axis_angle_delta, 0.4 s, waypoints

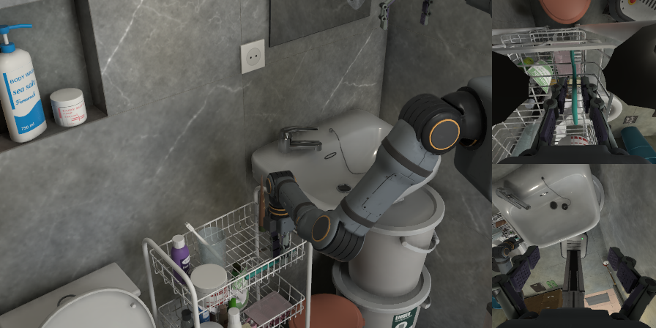R 607 13 1316, 0 0 -100, 0 -100 0, 106. L 387 430 781, -5 4 -100, -92 -39 3, 23. Camera -830 784 1874, 83 -18 -53, -23 -97 -3

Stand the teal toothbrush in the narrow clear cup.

right position: 0.0 0.0 0.0
left position: 0.0 0.0 0.0; rotation: -0.77 0.64 0.03 0.1; gripper: 0.0
